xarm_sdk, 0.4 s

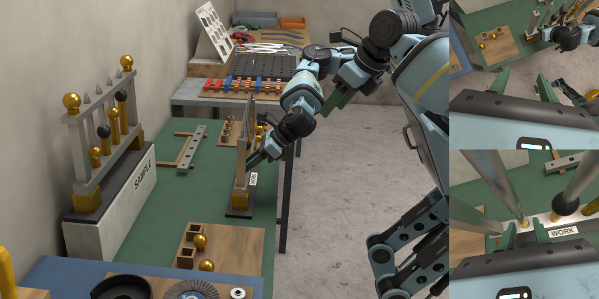R 584 98 112, 70 0 -71, 0 -100 0, 35. L 381 339 396, 41 -29 -86, -57 -82 1, 56. Base. Camera 495 1244 718, 12 -89 -44, -99 -14 0
right.set_servo_cartesian([583.8, 98.2, 111.8, 180.0, -44.6, -0.1])
right.set_gripper_position(273)
left.set_servo_cartesian([380.7, 338.9, 395.5, 179.7, -30.2, -34.5])
left.set_gripper_position(432)
base.move(0.0, 0.0, 0.0)

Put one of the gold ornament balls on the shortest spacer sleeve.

right.set_servo_cartesian([551.3, 78.0, 154.1, 179.4, -44.5, 0.5])
right.set_gripper_position(304)
left.set_servo_cartesian([380.5, 338.9, 395.7, 179.8, -30.1, -34.6])
base.move(0.2, 0.0, 0.0)
